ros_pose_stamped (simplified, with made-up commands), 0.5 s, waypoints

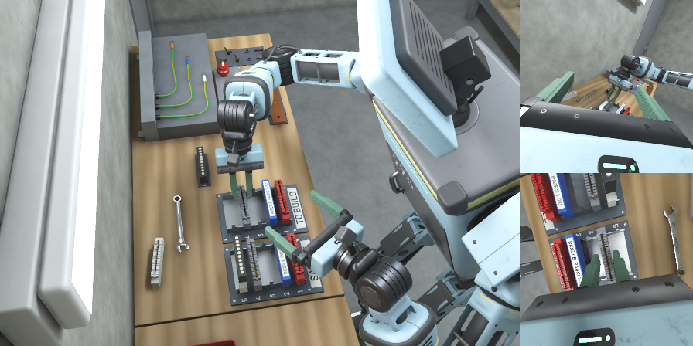R 452 -189 94, 6 41 -91, 99 -16 0, 23. L 418 51 320, 43 -90 -7, -90 -43 -1, 110. Base. Camera 653 556 1122, -20 -60 -77, -95 31 0
right_pose: {position: {x: 0.4523, y: -0.1892, z: 0.0943}, orientation: {x: -0.743, y: -0.635, z: -0.161, w: 0.138}}
right_gripper: {position: 0.0234}
left_pose: {position: {x: 0.4182, y: 0.0506, z: 0.3199}, orientation: {x: 0.617, y: -0.392, z: 0.579, w: 0.360}}
left_gripper: {position: 0.1100}
base: {forward: 0.0000, left: 0.0000, turn_left: 0.000}

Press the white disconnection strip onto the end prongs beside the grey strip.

right_pose: {position: {x: 0.6388, y: -0.1530, z: 0.1124}, orientation: {x: -0.769, y: -0.600, z: -0.175, w: 0.135}}
right_gripper: {position: 0.0404}
left_pose: {position: {x: 0.4185, y: 0.0507, z: 0.3195}, orientation: {x: 0.617, y: -0.392, z: 0.579, w: 0.360}}
base: {forward: -0.0001, left: 0.0001, turn_left: 0.000}
